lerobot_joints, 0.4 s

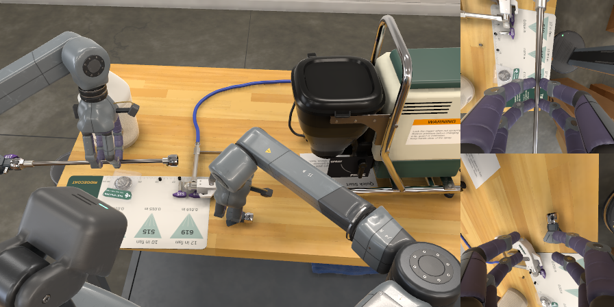R joints 82 32 -90 97 -115 69 62, 633 43 90, 39 16 -91, -91 -9 -41, 59, tips 22 -40 176, 22 38 175, -22 37 175, -22 -38 175. L joints 86 73 -78 100 -82 105 -128, 516 325 229, -17 -7 -98, -90 -40 18, 3, tips 22 11 175, 22 -11 175, -22 -12 175, -22 11 175. Torso joints 764. Camera -63 -275 1090, 61 29 -74, 40 -91 -2
{"right_j1.pos": 82.3, "right_j2.pos": 32.5, "right_j3.pos": -90.4, "right_j4.pos": 97.5, "right_j5.pos": -115.3, "right_j6.pos": 68.5, "right_j7.pos": 62.0, "right_grip.pos": 39, "right_thumb_x.pos": 22.3, "right_thumb_y.pos": -40.0, "right_thumb_z.pos": 175.8, "right_index_x.pos": 22.1, "right_index_y.pos": 37.9, "right_index_z.pos": 175.3, "right_middle_x.pos": -22.1, "right_middle_y.pos": 37.2, "right_middle_z.pos": 175.0, "right_ring_x.pos": -22.1, "right_ring_y.pos": -38.1, "right_ring_z.pos": 175.1, "left_j1.pos": 85.7, "left_j2.pos": 73.2, "left_j3.pos": -77.8, "left_j4.pos": 99.9, "left_j5.pos": -81.7, "left_j6.pos": 104.8, "left_j7.pos": -127.9, "left_grip.pos": 2, "left_thumb_x.pos": 21.9, "left_thumb_y.pos": 11.1, "left_thumb_z.pos": 174.7, "left_index_x.pos": 22.1, "left_index_y.pos": -11.2, "left_index_z.pos": 175.0, "left_middle_x.pos": -22.1, "left_middle_y.pos": -11.7, "left_middle_z.pos": 174.8, "left_ring_x.pos": -22.1, "left_ring_y.pos": 10.5, "left_ring_z.pos": 174.8, "t1.pos": 763.7}

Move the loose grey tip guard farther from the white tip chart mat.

{"right_j1.pos": 86.7, "right_j2.pos": 30.5, "right_j3.pos": -95.2, "right_j4.pos": 92.2, "right_j5.pos": -104.7, "right_j6.pos": 68.6, "right_j7.pos": 16.8, "right_grip.pos": 42, "right_thumb_x.pos": 22.3, "right_thumb_y.pos": -41.7, "right_thumb_z.pos": 176.5, "right_index_x.pos": 22.1, "right_index_y.pos": 41.9, "right_index_z.pos": 175.8, "right_middle_x.pos": -22.1, "right_middle_y.pos": 41.3, "right_middle_z.pos": 175.5, "right_ring_x.pos": -22.1, "right_ring_y.pos": -41.1, "right_ring_z.pos": 175.3, "left_j1.pos": 86.0, "left_j2.pos": 72.9, "left_j3.pos": -77.8, "left_j4.pos": 99.9, "left_j5.pos": -81.9, "left_j6.pos": 105.4, "left_j7.pos": -127.6, "left_grip.pos": 0, "left_thumb_x.pos": 21.7, "left_thumb_y.pos": -18.6, "left_thumb_z.pos": 157.3, "left_index_x.pos": 22.1, "left_index_y.pos": 31.4, "left_index_z.pos": 147.5, "left_middle_x.pos": -22.1, "left_middle_y.pos": 31.2, "left_middle_z.pos": 144.9, "left_ring_x.pos": -22.1, "left_ring_y.pos": -30.0, "left_ring_z.pos": 148.3, "t1.pos": 763.2}
